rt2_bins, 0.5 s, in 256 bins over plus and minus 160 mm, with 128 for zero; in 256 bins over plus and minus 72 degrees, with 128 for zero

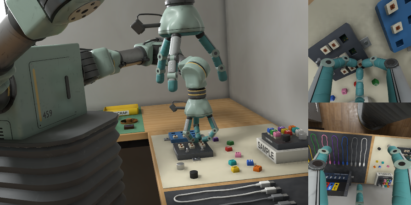R 452 -18 286, 0 0 -100, 0 100 0, 142, tips 0 -82 147, 71 41 147, -71 41 147. L 371 377 23, 0 0 -100, -43 90 0, 14, tips 0 15 133, 13 -7 133, -13 -7 133. Base. Camera 662 -716 374, -37 91 -18, 93 36 -9

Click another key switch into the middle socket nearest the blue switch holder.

0 128 128 128 128 128 128 0 128 128 128 128 128 128 128 128 128 107 150 136 128 128 128 206 128 133 128 133 125 128 123 125 128 128 128 128
